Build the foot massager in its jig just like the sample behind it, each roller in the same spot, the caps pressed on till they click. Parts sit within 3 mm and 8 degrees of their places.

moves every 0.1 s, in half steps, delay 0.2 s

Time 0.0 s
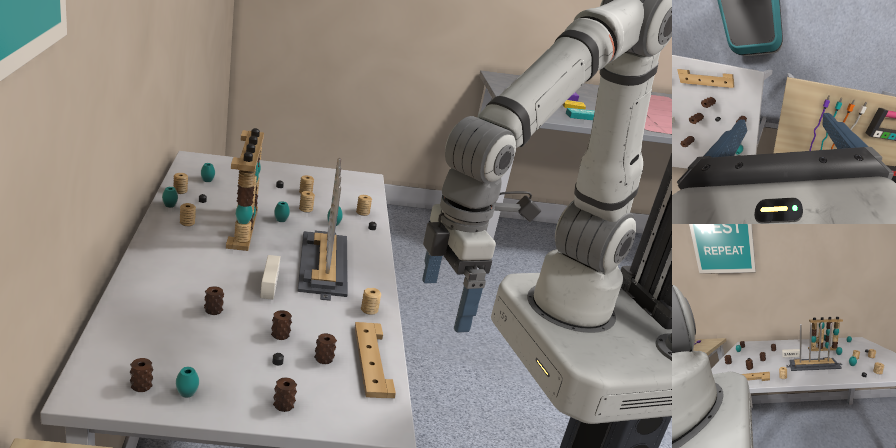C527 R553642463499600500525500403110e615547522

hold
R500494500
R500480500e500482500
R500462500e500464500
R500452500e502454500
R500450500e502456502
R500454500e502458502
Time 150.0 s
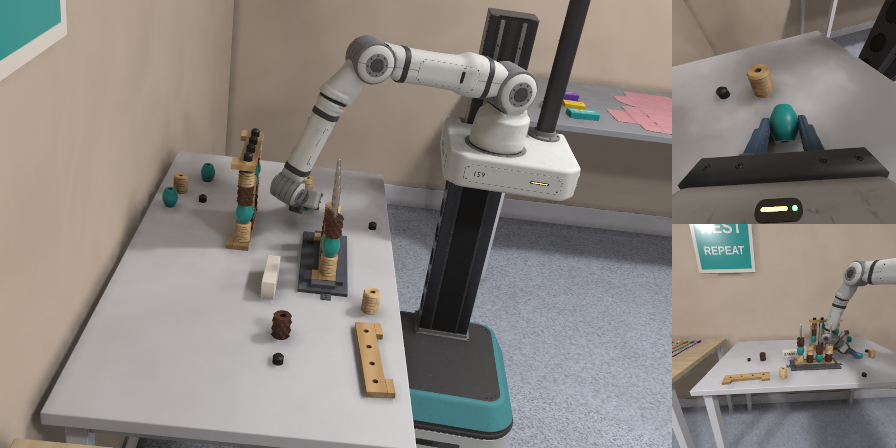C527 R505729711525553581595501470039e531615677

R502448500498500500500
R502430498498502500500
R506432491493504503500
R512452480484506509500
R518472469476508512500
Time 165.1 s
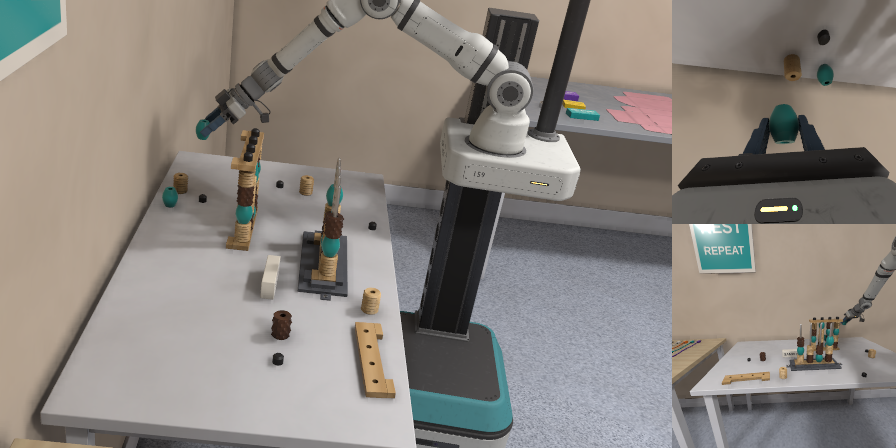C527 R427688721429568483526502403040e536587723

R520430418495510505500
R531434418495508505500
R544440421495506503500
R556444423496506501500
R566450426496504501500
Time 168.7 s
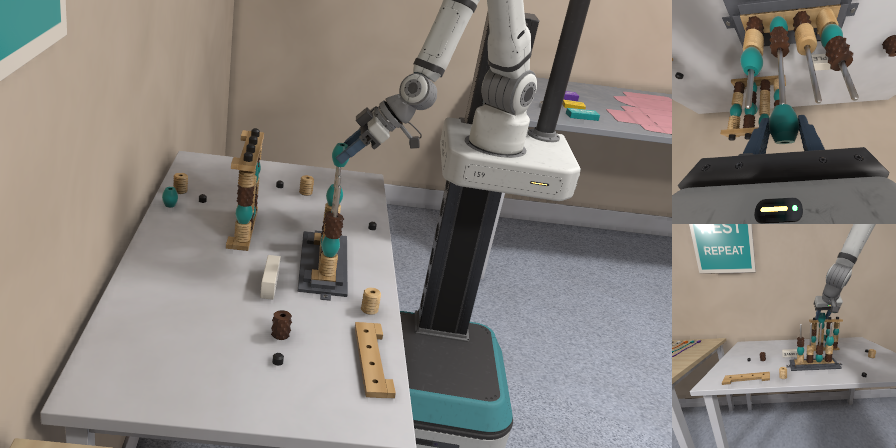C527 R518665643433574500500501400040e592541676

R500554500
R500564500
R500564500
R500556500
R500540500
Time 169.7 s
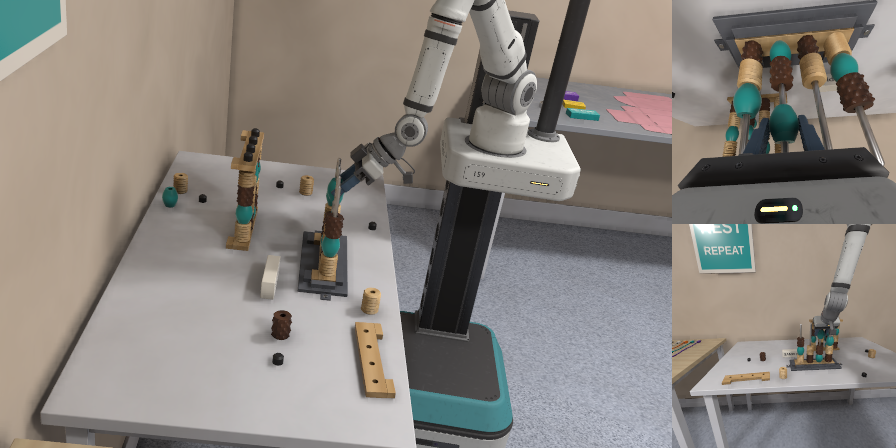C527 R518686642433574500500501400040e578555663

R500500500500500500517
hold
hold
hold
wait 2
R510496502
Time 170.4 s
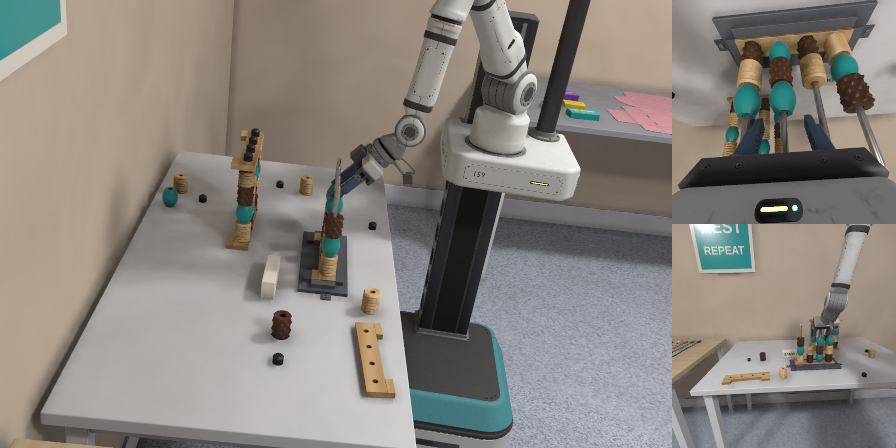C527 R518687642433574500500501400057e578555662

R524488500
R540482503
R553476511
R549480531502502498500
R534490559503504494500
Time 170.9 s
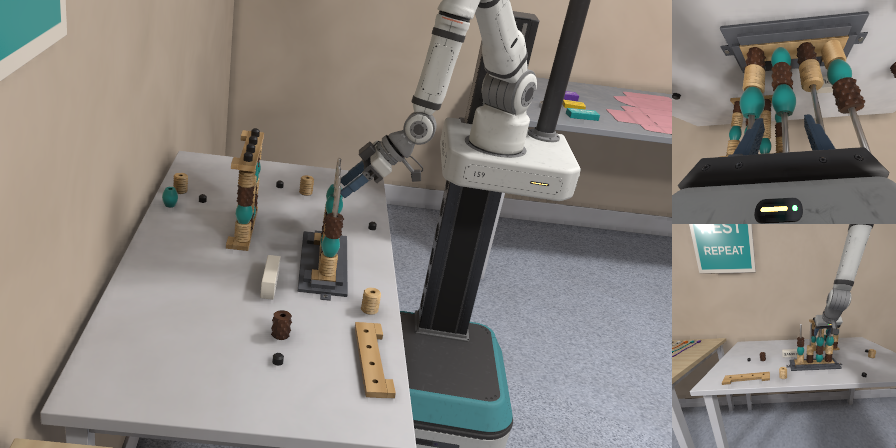C527 R524684643433574500500501400057e581552663

R512504581503504492500
R493512598505506493500
R480518604505506493500
R468522602503506494500
R460526599503506496500
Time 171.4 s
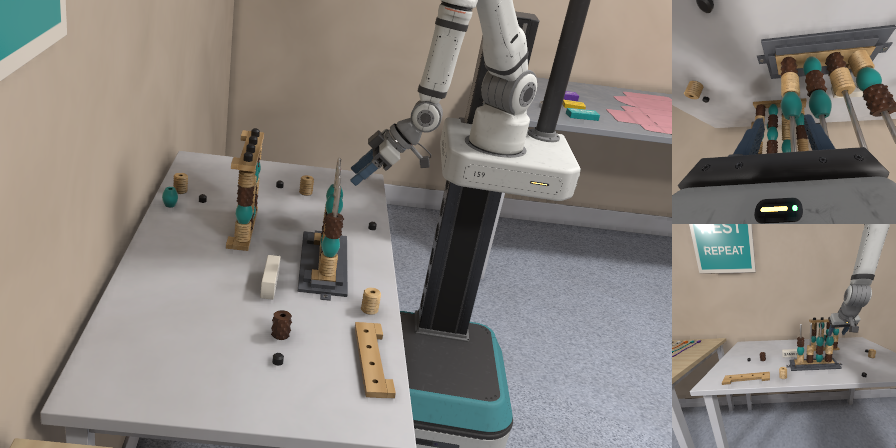C527 R529684662437577505497504400057e583548671

R457528594
R455530592
R459532594500502502500
R463532595499502504500
R465532595497502506500
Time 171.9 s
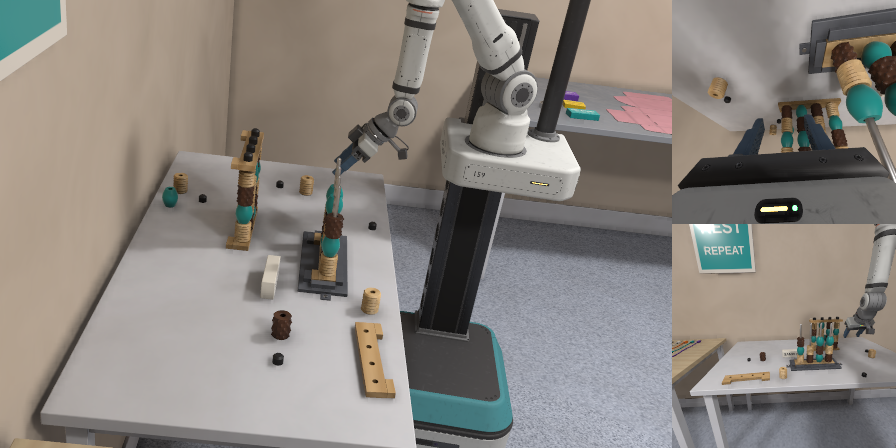C527 R518691687439579508494505400057e567552685

R467534596
R469534598497500504500
R469532596497500506500
R472532592497500506500
R475530583497500506500
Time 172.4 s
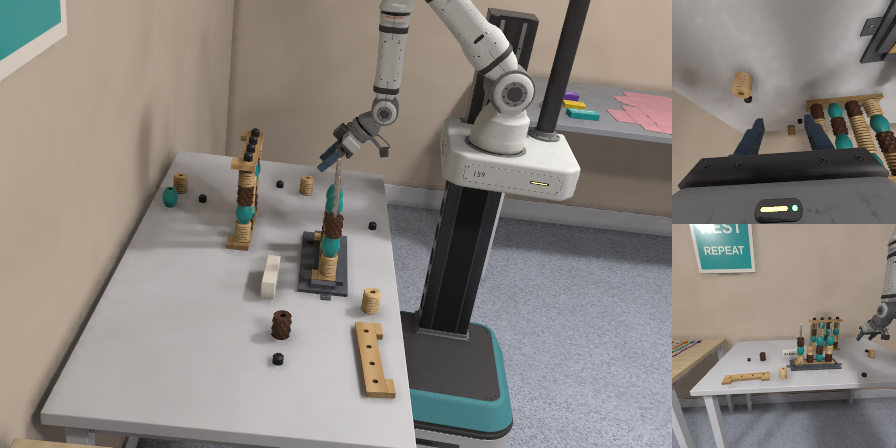C527 R509700713436577506493502400057e552561706

R479524571
R484518556499500504500
R489514539
R492508523
hold
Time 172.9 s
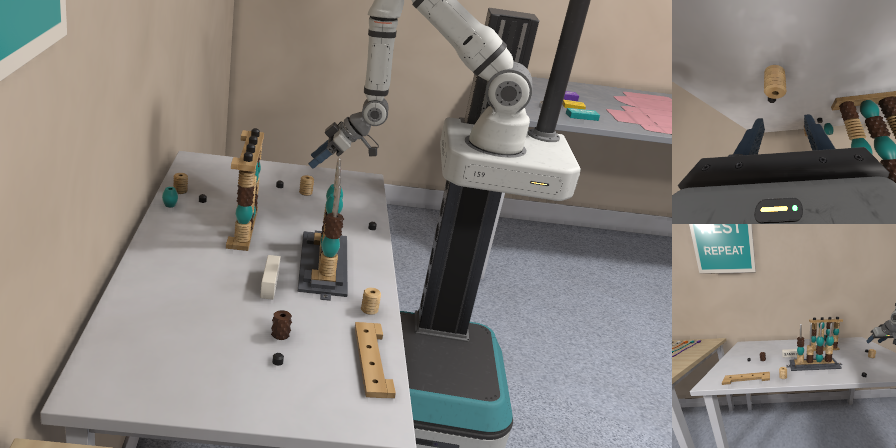C527 R504707732433574505493500400057e547570727

R500500502
hold
hold
R498512500
R498526500
R496544499
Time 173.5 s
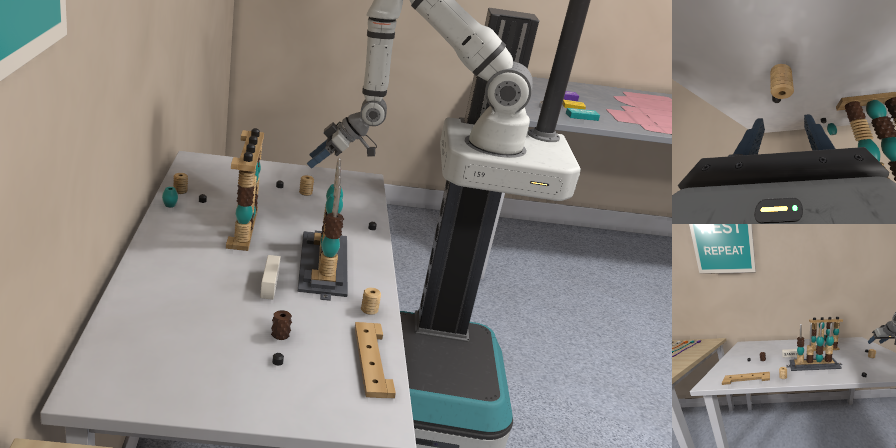C527 R503707734433574505493500400057e547571730

R494554501
R494556501498500500500
R494548501
R498536500
R498524500
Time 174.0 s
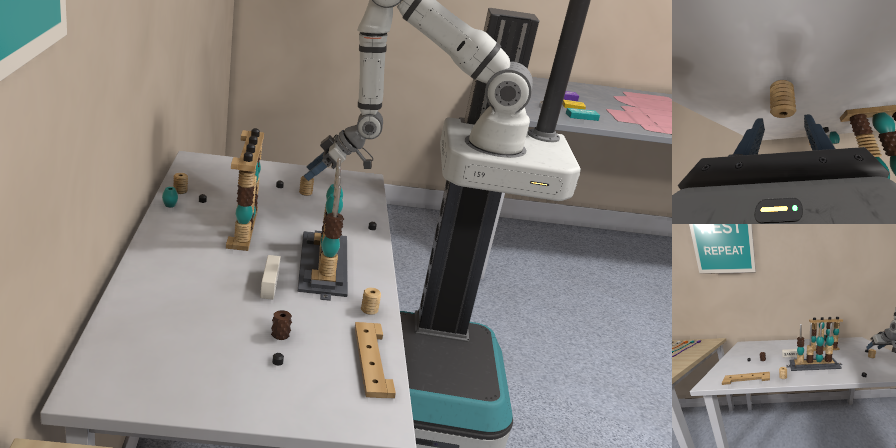C527 R502719734433574504493500400057e540582732

R498512500
hold
hold
hold
R500500500500500500460
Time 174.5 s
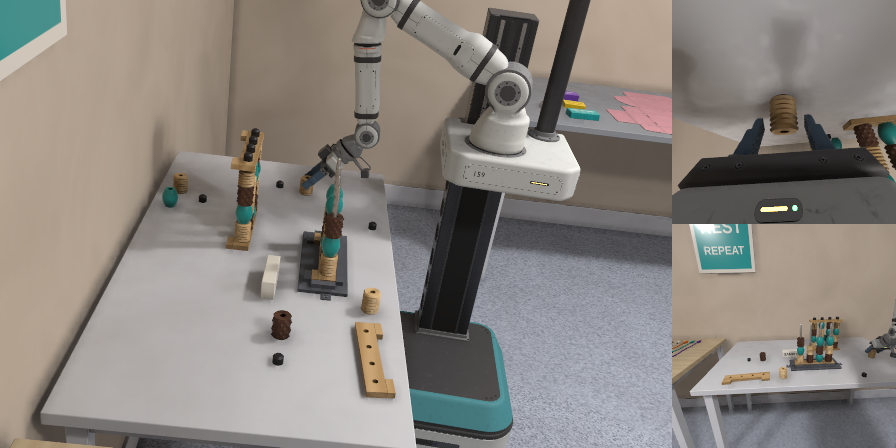C527 R501724734433574504493499400057e537588733

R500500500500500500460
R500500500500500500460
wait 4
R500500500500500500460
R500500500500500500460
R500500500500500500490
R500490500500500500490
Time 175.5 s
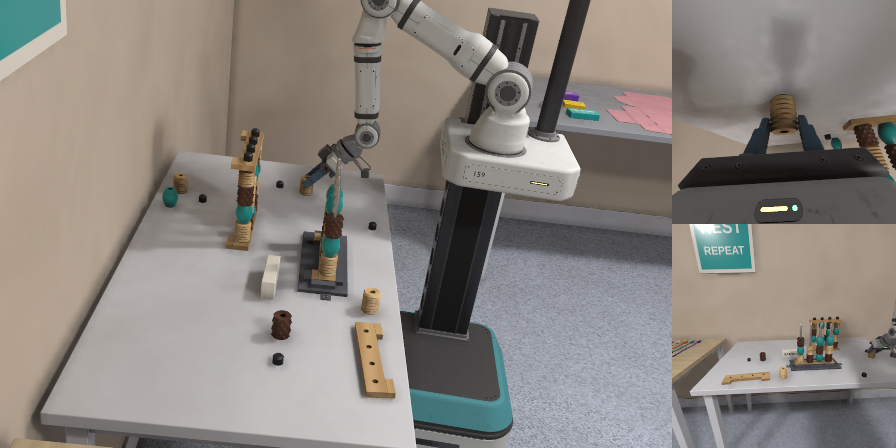C527 R501724734433574504493499400039e537588733

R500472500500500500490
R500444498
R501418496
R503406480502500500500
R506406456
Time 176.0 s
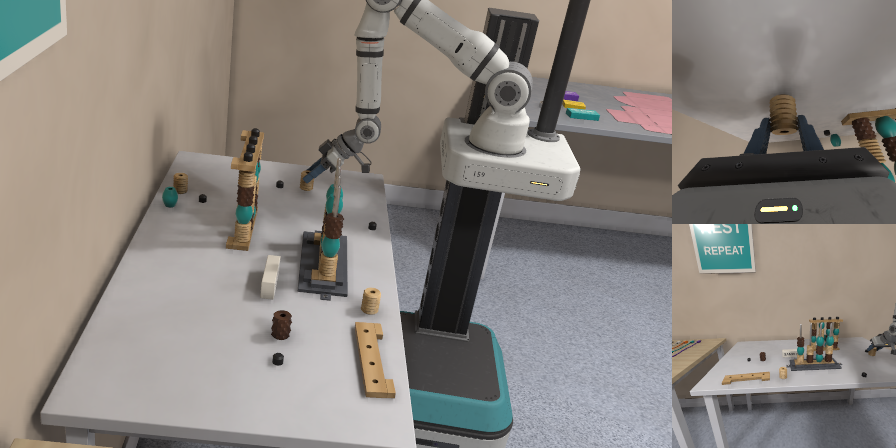C527 R501719734433574504493499400039e540582732

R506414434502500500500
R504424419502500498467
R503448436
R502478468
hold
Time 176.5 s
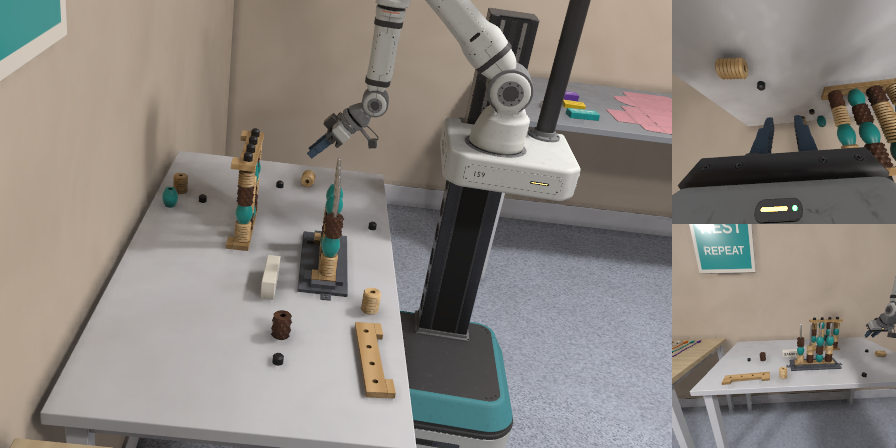C527 R502696722433574506493501400028e554560717

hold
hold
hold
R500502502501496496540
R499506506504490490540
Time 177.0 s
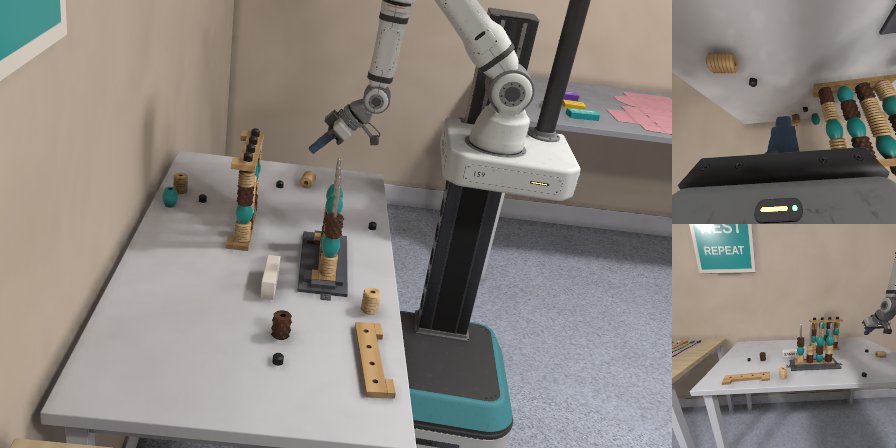C527 R502693718433574506493501400000e556557713

R498510510507482483540
R498514512508478477540
R499516516510476475540
R499516516513474474540
R499516516513474474500
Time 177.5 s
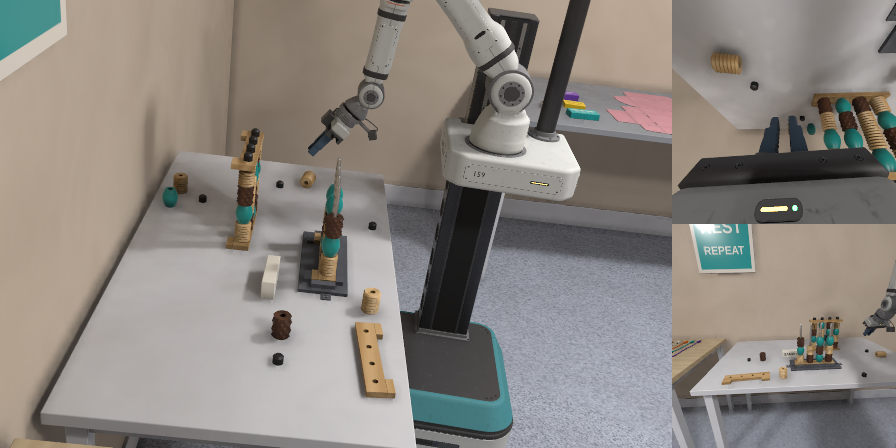C527 R502695719442581502505506400017e557557716

R499514516513476474500
R499514516515476472500
R500514514517476473500
R500516512517476475500
R502514514517476475500
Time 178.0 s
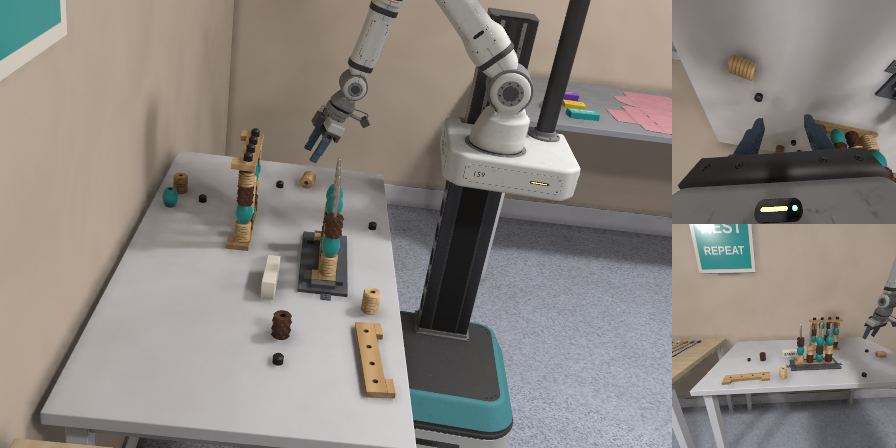C527 R502699723460592501527513405057e557557718

R501514518519476475500
R501512518519478475500
R501514516519478475500
R501514516521476475500
R501514516521476475500
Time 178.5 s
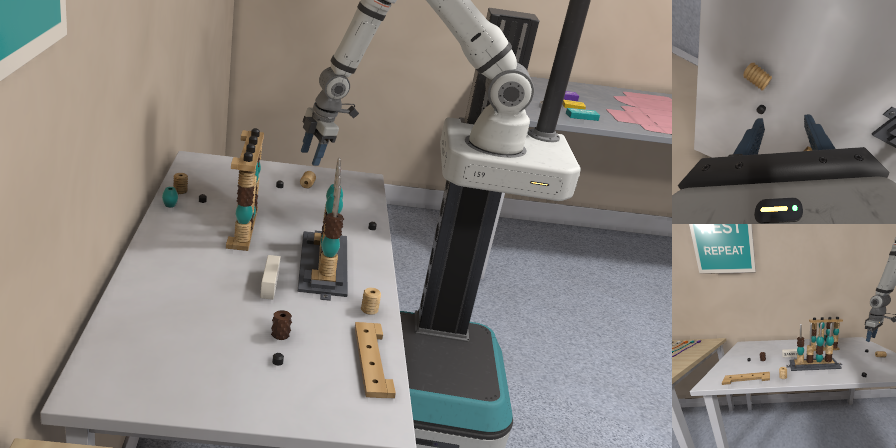C527 R502703728482598510551518416057e552562717

R501514518522478478500
R503514519522478478500
R501514518522476478500
R501514518522476479500
R501514518524476480500
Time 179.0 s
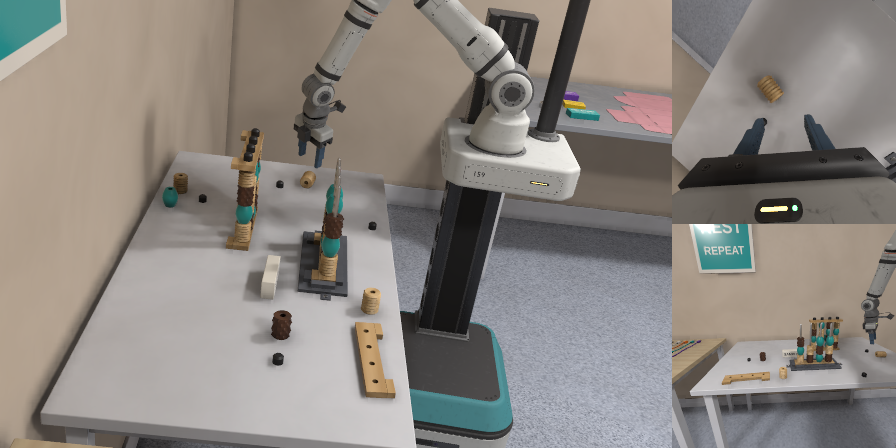C527 R502706732500597526571519432057e546568714

R501512518524476480500
R501514516524476480500
R501512518524476480500
R499512518524478480500
R499512518524478480500
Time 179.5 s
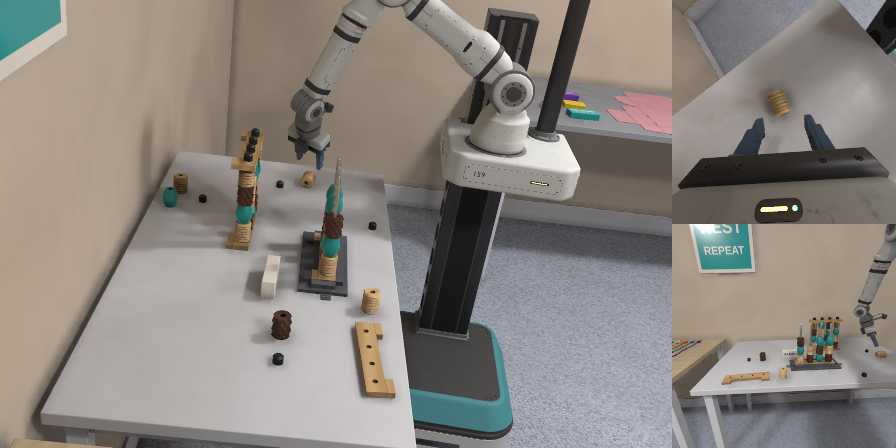C527 R503710737510588546587515453057e540577709

R499512516524478480500
R500510514521480483500
R498508512517482487500
R498506510512486490500
R499504506510492492500
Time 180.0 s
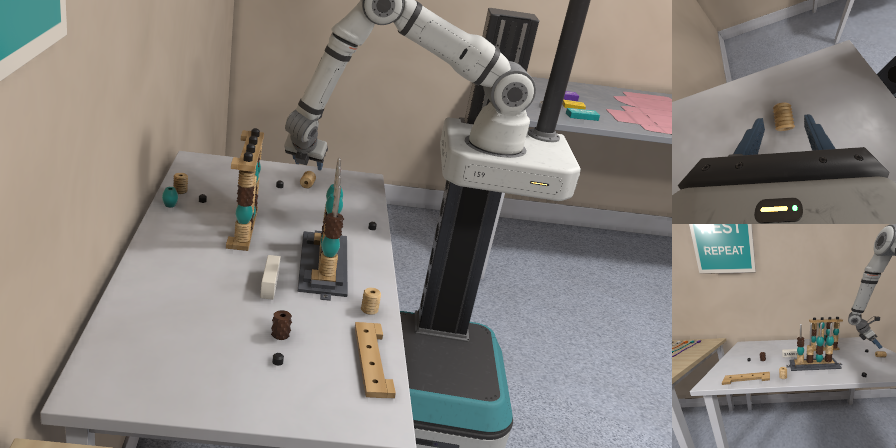C527 R503713742513572568597505476057e535587704

hold
hold
R500498502
hold
hold
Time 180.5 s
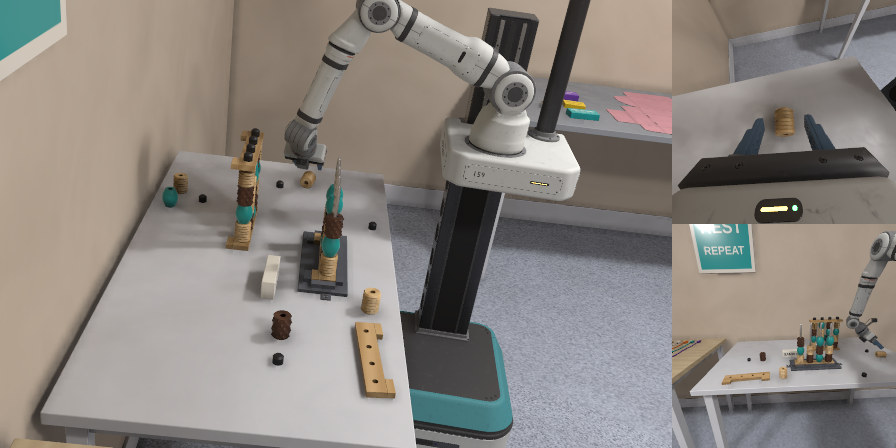C527 R502714743513567573598500483057e533591703

hold
R501518506
R500536512500502500500
R500556512
R499562508500504500500
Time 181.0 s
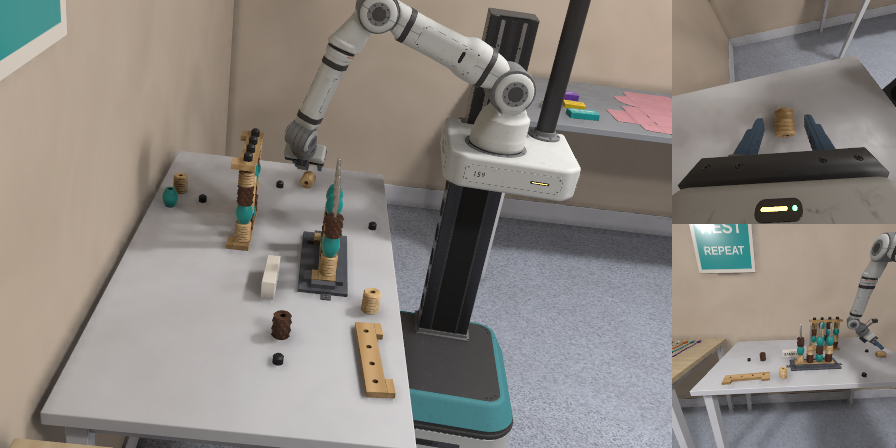C527 R502717744513567573598501482057e533591703

R501554504
R500538502
R500520502
R500506500
hold
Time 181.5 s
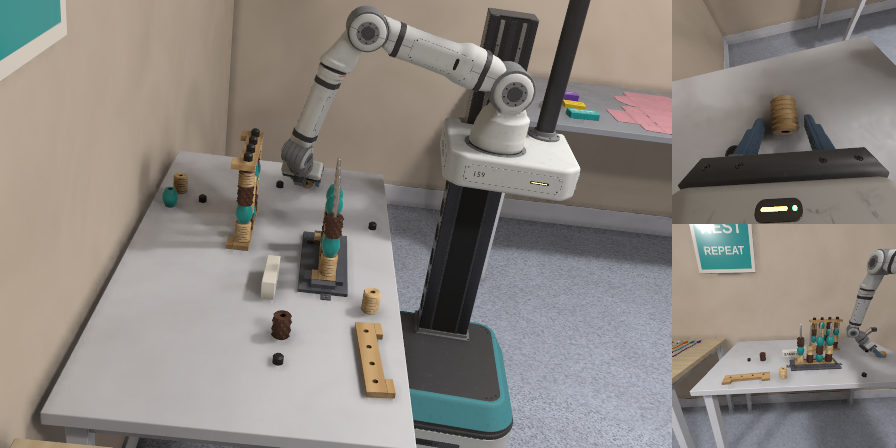C527 R502730746515567573598500480057e528604705

hold
R500500500500500500460
R500500500500500500460
R500500500500500500460
R500498500500500500460
R500498500500500500462
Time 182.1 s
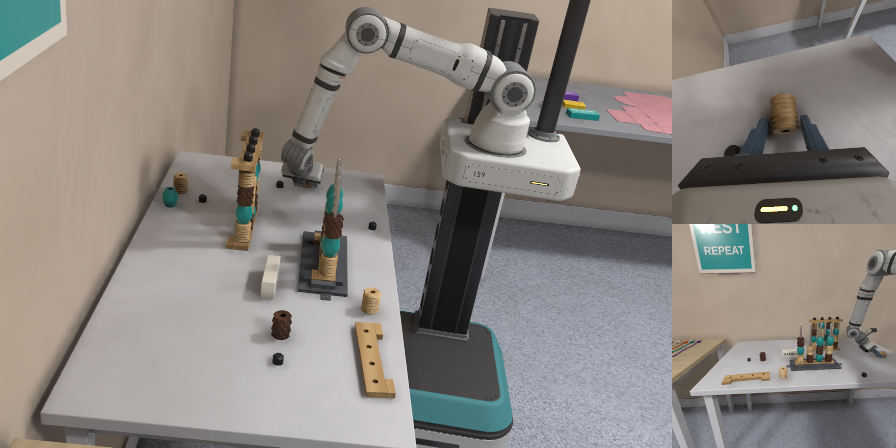C527 R502730746514567573598501480042e528604705

hold
R500498500
R500482500
R500462500
R500434498498502502500
R503414494496502501500
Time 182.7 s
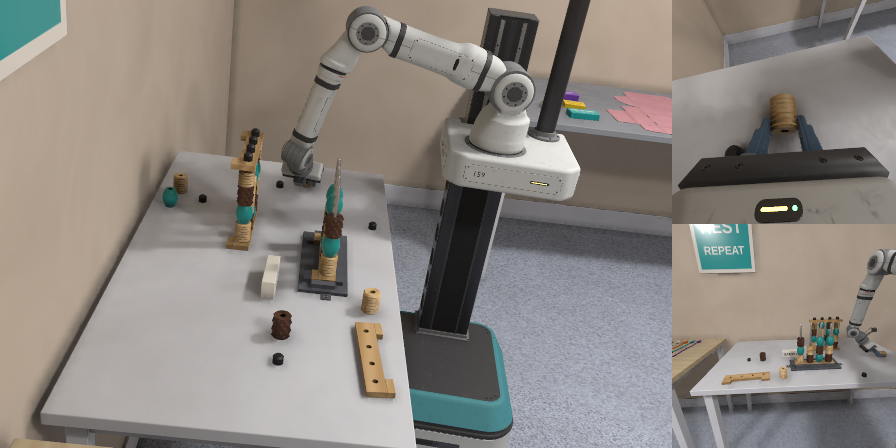C527 R502728746514567573598501480037e529603705

R504408478489508506500
R505418458480512511500
R506436444475516514500
R505450440473518516500
R503460438471518517500
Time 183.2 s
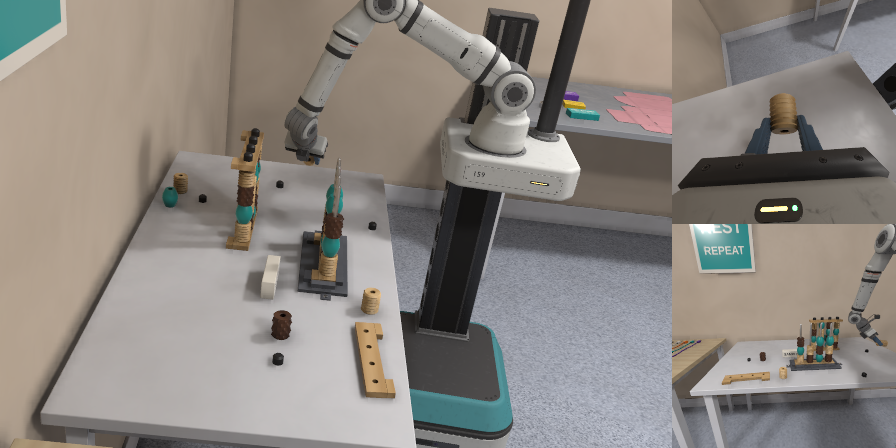C527 R503708742514573566597503475037e537582705

R503462438469518517500
R503464438469518515500
R503464438471518515500
R503464436471518517500
R503464436471518517500
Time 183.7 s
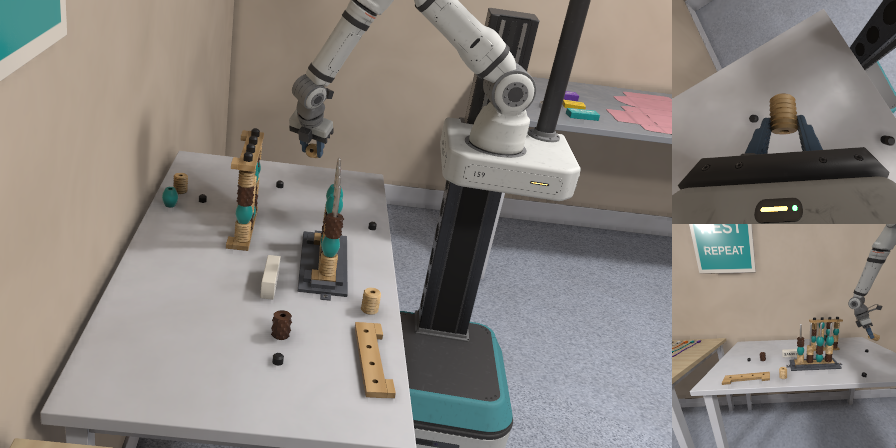C527 R504698727511588546591509461037e548566704

R503466436471518517500
R501466435471518517500
R502466433471518517500
R504464432471518517500
R502464431471518517500
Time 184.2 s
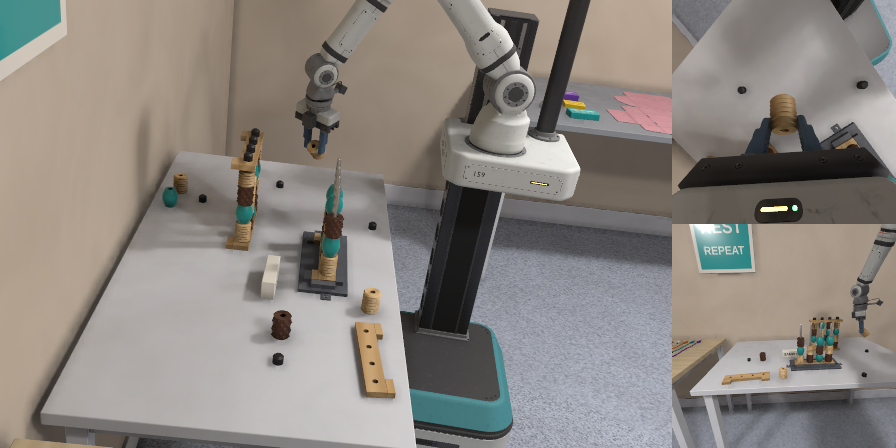C527 R504688708500599517581510442037e559555703

R500464433473520518500
R500462433474520520500
R500460429476520520500
R501458427476520522500
R501458427476522522500
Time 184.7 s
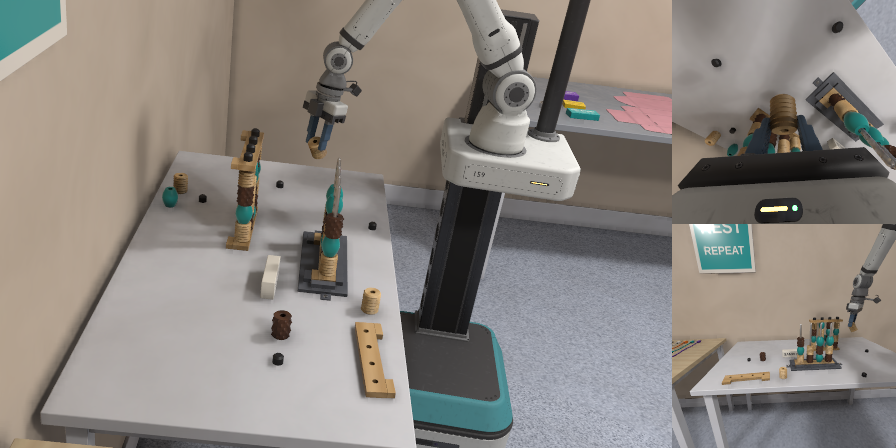C527 R505678690485599493568506427037e570547702

R503458425480524523500
R505458424482524521500
R508458420484526522500
R510458419486528522500
R515460415488528522500
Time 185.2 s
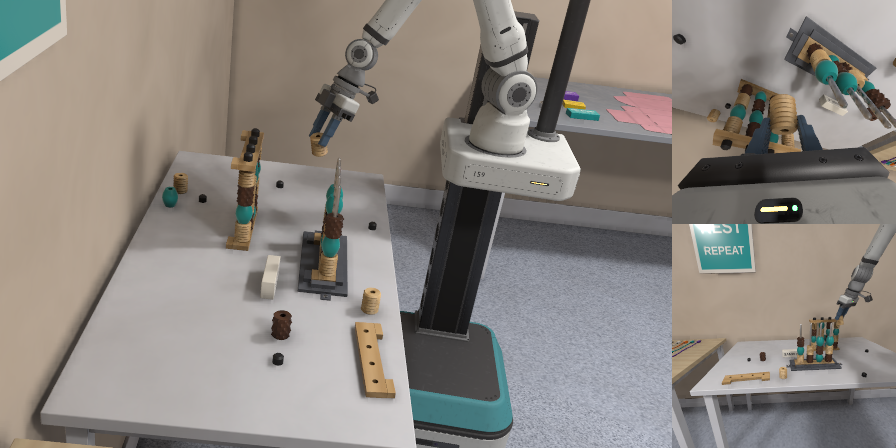C527 R505667671462591481551503414037e582540697

R520460412490530521500
R524458411495532519500
R529460414495534515500
R535466415494534513500
R537478419496532510500
